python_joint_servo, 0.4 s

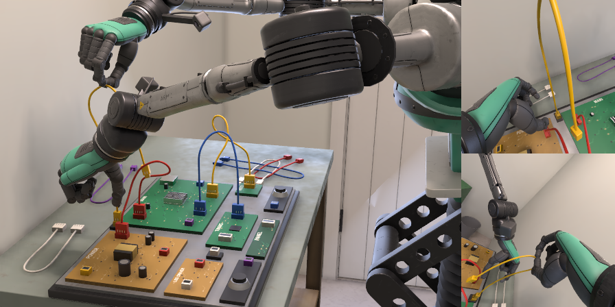R joints 94 11 -81 67 110 -35 -38, 591 185 263, 24 43 -87, 15 87 47, 0, tips 19 40 107, 22 52 109, 6 45 63, -10 43 56, -22 42 51. L joints 108 61 -120 99 74 -28 60, 585 227 90, 3 -37 -93, -100 -5 -1, 30, tips 15 -14 124, 15 -76 125, 6 -44 74, -10 -40 65, -21 -39 59. Torso joints 247. Base. Camera 111 1153 514, 25 -91 -32, -97 -26 0
right.servo_j([1.636, 0.188, -1.416, 1.176, 1.925, -0.603, -0.663])
right.gripper.move(0.000)
right.move_thumb(0.019, 0.040, 0.107)
right.move_index(0.022, 0.052, 0.109)
right.move_middle(0.006, 0.045, 0.063)
right.move_ring(-0.010, 0.043, 0.056)
right.move_little(-0.022, 0.042, 0.051)
left.servo_j([1.882, 1.061, -2.097, 1.721, 1.284, -0.492, 1.039])
left.gripper.move(0.030)
left.move_thumb(0.015, -0.014, 0.124)
left.move_index(0.015, -0.076, 0.125)
left.move_middle(0.006, -0.044, 0.074)
left.move_ring(-0.010, -0.040, 0.065)
left.move_little(-0.021, -0.039, 0.059)
torso.move(0.247)
base.move(0.000, 0.000, 0.000)

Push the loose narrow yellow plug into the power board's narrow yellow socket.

right.servo_j([1.600, 0.024, -1.347, 0.906, 1.969, -0.665, -0.831])
right.move_thumb(0.018, 0.047, 0.102)
right.move_index(0.021, 0.044, 0.103)
right.move_middle(0.006, 0.044, 0.063)
right.move_little(-0.021, 0.041, 0.051)
left.servo_j([1.939, 1.057, -2.104, 1.603, 1.467, -0.524, 0.892])
left.gripper.move(0.027)
left.move_thumb(0.015, -0.018, 0.124)
left.move_index(0.015, -0.075, 0.125)
left.move_ring(-0.010, -0.040, 0.066)
left.move_little(-0.021, -0.040, 0.059)
torso.move(0.246)
